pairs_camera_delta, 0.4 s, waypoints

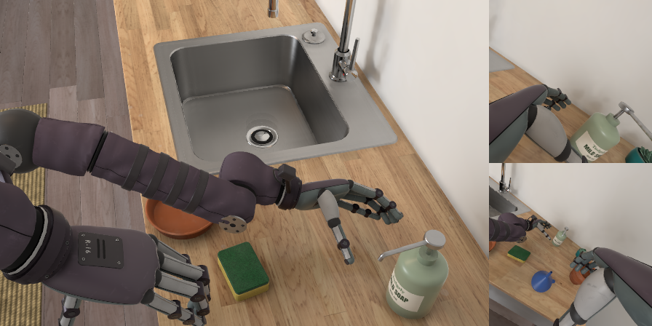R -123 154 568, 0 70 72, 97 -17 17, 114, tips 15 -24 137, 21 109 141, 4 109 141, -13 110 136, -28 111 118. L 221 126 916, 66 72 -22, -71 50 -50, 114, tips 15 24 137, 21 -109 141, 4 -109 140, -13 -110 136, -28 -111 118. Camera 837, 0 -70 -71

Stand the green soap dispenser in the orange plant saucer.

R: position x=+0 y=+0 z=+0 | L: position x=+53 y=+50 z=-29 rotation rx=+0.1 ry=+0.0 rz=+0.0 grip=-14 thumb thumb_x=+0 thumb_y=-11 thumb_z=+3 index index_x=+0 index_y=+10 index_z=+0 middle middle_x=+0 middle_y=+10 middle_z=+0 ring ring_x=+0 ring_y=+12 ring_z=+0 little little_x=+1 little_y=+10 little_z=+3
